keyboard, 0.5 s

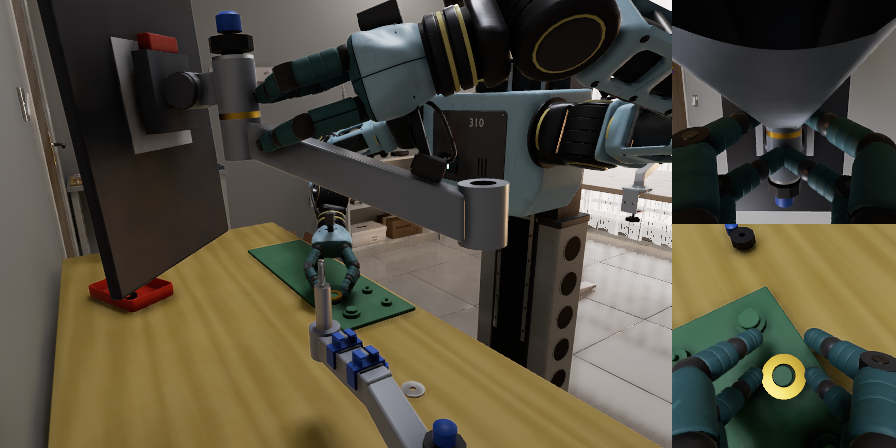R -21 360 805, -1 68 -73, -100 0 2, 31, tips 19 -24 131, 19 23 131, -19 25 132, -19 -26 131. L -53 14 387, -93 28 22, -24 -2 -97, 25, tips 20 20 129, 19 -21 131, -19 -5 124, -19 5 124. Base. Camera 1180, -1 27 96, 100 4 0

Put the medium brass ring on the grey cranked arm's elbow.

R> r21 middle 0 -1 -1 ring 0 1 0 L> x15
